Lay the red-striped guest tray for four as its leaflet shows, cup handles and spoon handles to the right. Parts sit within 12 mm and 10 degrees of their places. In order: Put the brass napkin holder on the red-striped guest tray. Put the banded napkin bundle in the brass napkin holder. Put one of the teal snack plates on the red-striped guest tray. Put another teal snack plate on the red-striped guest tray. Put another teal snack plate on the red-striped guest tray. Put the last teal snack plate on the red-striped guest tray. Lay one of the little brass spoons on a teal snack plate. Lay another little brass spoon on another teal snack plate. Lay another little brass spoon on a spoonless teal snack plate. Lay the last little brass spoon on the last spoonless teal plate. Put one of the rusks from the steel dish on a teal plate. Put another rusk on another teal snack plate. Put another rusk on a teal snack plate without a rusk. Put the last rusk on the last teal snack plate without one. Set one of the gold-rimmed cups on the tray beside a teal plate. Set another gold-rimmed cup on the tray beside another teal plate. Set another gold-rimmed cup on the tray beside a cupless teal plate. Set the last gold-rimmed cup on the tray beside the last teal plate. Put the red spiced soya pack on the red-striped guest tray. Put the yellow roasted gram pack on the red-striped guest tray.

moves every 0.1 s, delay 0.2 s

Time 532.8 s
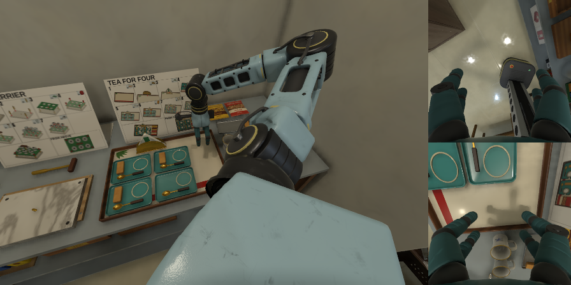C549 R488624364499600500480499598069t518457631i519543631m481543631r481457631e553540341 L399596181500600500518500598112t519566631i519434631m481434631r481566631e437556116 E433549

R555501535500503499500
R553503537500503499500
R551504539
R549506541501502499500
R548508543501503499500
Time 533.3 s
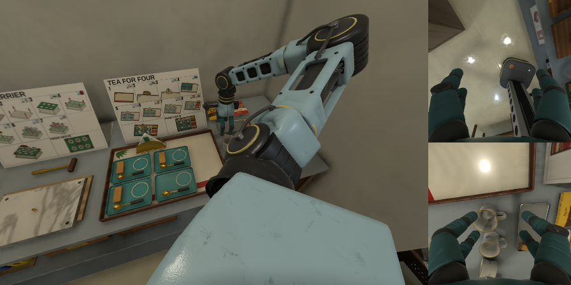C549 R512625380499600500484500599069t518457631i519543631m481543631r481457631e560533333 L399596181500600500518500598112t519566631i519434631m481434631r481566631e437556116 E433549

R545511545
R542514546501503500500
R537520545
R532524542501503499500
R523528532
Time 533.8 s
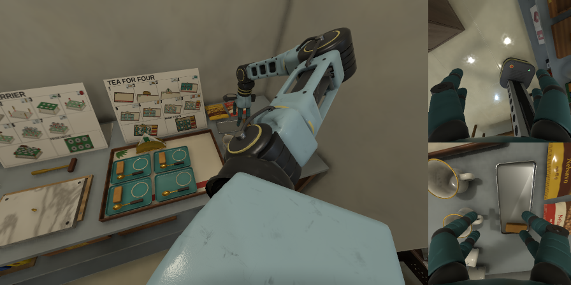C549 R532630400499600500488500599069t518457631i519543631m481543631r481457631e559539336 L399596181500600500518500598112t519566631i519434631m481434631r481566631e437556116 E433549

R514527521
R506518510
hold
R500502499
hold
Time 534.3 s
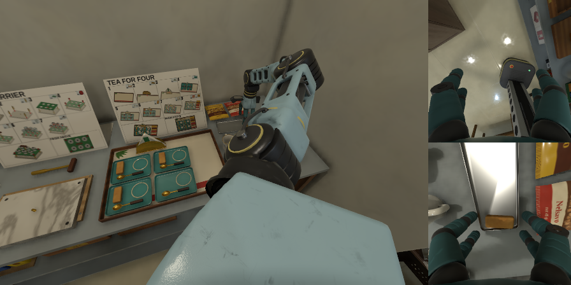C549 R540640411499600500490500599069t518457631i519543631m481543631r481457631e551550343 L399596181500600500518500598112t519566631i519434631m481434631r481566631e437556116 E433549

hold
hold
hold
R505503500500504500500
R509508500500507500500
R510514500500507500500
